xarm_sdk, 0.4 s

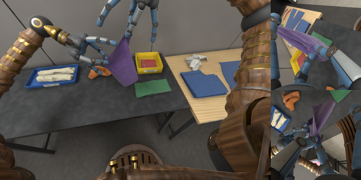R 560 -65 437, 1 35 -94, -100 3 0, 0, tips 0 -6 180, 115 0 177, -4 9 183, -115 0 177. L 560 60 304, -28 -81 -51, -94 34 -2, 0, tips 0 8 180, 116 0 177, -1 -11 180, -115 0 177. Base. Head -10 54. Camera 109 -13 649, 58 -10 -81, -17 -99 0
right.set_servo_cartesian([560.0, -64.6, 437.2, 179.9, 20.4, -91.5])
right.set_gripper_position(0)
right.move_thumb(0.0, -6.0, 179.9)
right.move_index(115.5, 0.1, 177.0)
right.move_middle(-4.4, 8.8, 183.2)
right.move_ring(-115.2, -0.1, 177.2)
left.set_servo_cartesian([560.1, 60.5, 304.3, -177.9, -59.3, -111.5])
left.set_gripper_position(0)
left.move_thumb(0.0, 7.7, 180.2)
left.move_index(116.0, -0.1, 176.9)
left.move_middle(-1.1, -10.6, 180.5)
left.move_ring(-115.3, 0.0, 176.7)
base.move(0.0, 0.0, 0.0)
head.move(-9.9, 54.0)

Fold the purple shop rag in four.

right.set_servo_cartesian([559.7, -62.1, 438.8, 180.1, 20.5, -90.1])
right.move_thumb(0.0, 8.8, 171.0)
right.move_index(115.4, 0.1, 177.1)
right.move_middle(-0.4, -19.0, 168.1)
right.move_ring(-115.6, -0.1, 177.3)
left.set_servo_cartesian([559.1, 50.1, 292.6, -179.2, -67.8, -102.9])
left.move_thumb(0.0, -8.0, 171.1)
left.move_index(115.7, -0.1, 177.0)
left.move_middle(-0.1, 11.6, 166.4)
left.move_ring(-115.5, 0.0, 176.6)
base.move(-0.1, 0.1, 0.0)
